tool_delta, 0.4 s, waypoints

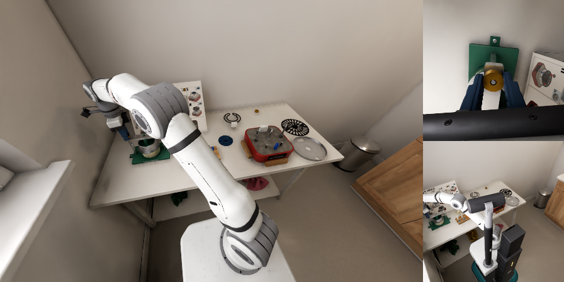R -400 458 479, 0 100 0, -39 0 92, 27. Base. Head -14 46. Camera 608, 0 72 70, 100 0 0

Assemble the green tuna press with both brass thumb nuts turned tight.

R500500500500500593491 B500500500
